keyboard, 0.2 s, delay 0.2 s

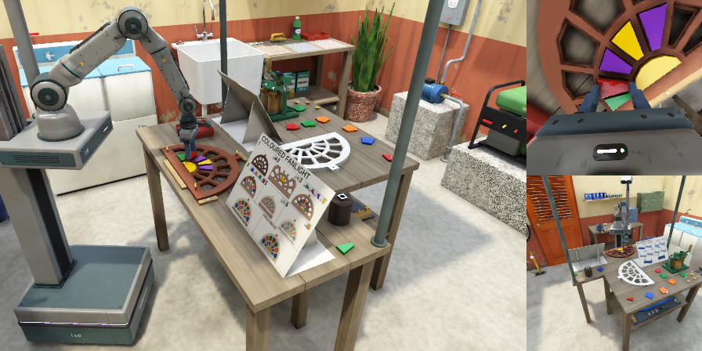R -290 820 1493, 0 100 0, -15 0 -99, 53. Base. Camera 870, 1 53 85, 100 -3 0

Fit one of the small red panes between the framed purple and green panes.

> f4 e1 x11
